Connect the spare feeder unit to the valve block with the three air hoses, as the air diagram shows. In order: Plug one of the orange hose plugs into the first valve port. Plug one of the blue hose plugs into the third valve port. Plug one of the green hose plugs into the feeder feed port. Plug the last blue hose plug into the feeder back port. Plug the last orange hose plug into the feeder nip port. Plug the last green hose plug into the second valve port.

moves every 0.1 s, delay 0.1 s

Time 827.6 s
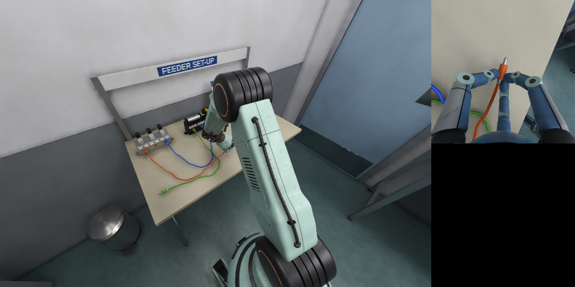C546 R522653398544580541565502424007t500484645i504507643m493507643e513536322

R492493518508483502500t500521489i480484482m521485483
R492495519506483503500t500523486i477482478m524483479
R492496520505483504500t500521488i480484482m521485483
R492497520504483504500t500523486i477482478m524483479
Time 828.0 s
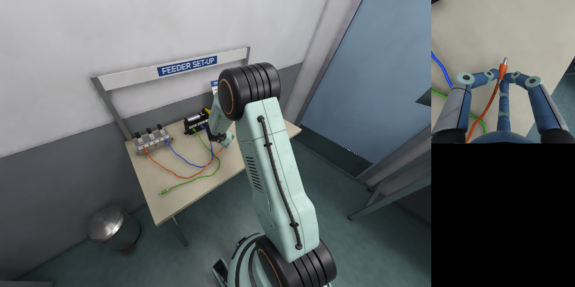C546 R518650406529576558582511444007t500484645i504507643m493507643e516534320

R492498521502483504500t500526484i474481475m527482476
R491499522501483504500t500527483i473480473m528481474
R490500524500483503500
R489501526498482501500
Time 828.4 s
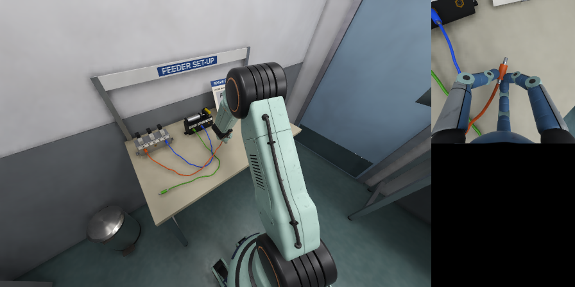C546 R513650415509576565593517467006t500484645i504507643m493507643e520534322

R490501527497481499500
R489502528497481498500
R488502528498481498500
R488502527498481498500
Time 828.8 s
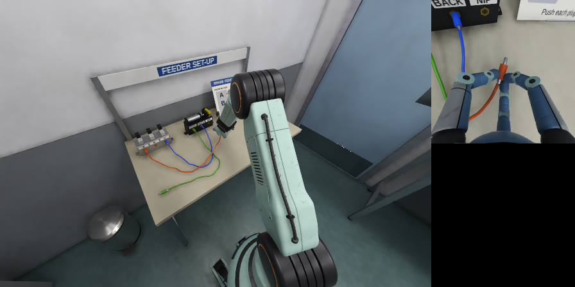C546 R508651426492578562599515493006t500484645i503507643m493507643e523539328

R488503526498481497500
R488504526498481496500
R488504526498483494500
R487505524498484492500t500524485i476481476m525483478
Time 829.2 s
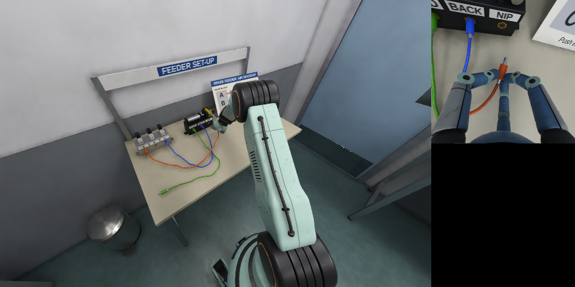C546 R503653437481581555597509521006t500484645i503507643m493507643e525547335

R487506521499485490500t500520489i481484483m520486484
R488507520499486489500t500519490i482485484m519486485
R491506516499490489500
R494505511500494492500
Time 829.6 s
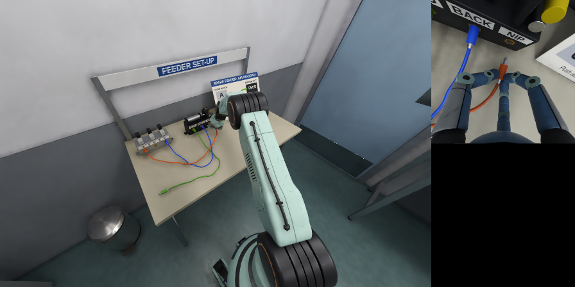C546 R498656446483586548591495542007t500484645i504507643m493507643e523558341

R496503505501496495500
hold
R500499500500500500500
hold
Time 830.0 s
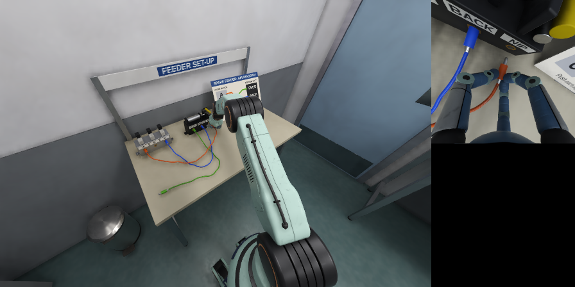C546 R497657448486587548588489546007t500483645i504507643m493507643e521563343

hold
R500501501
R497501504502500501500
R495501508503499502500
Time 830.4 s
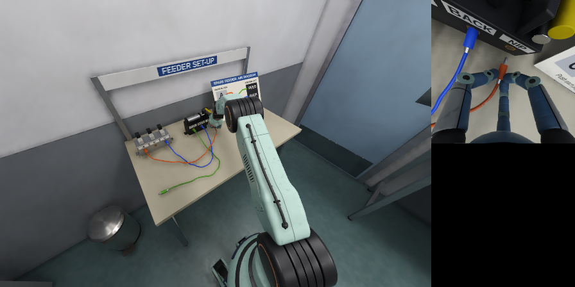C546 R497657449486587548588489545007t500483645i504507643m493507643e521563343

R495500508503499502500
R496500506
R496500504
R497501504
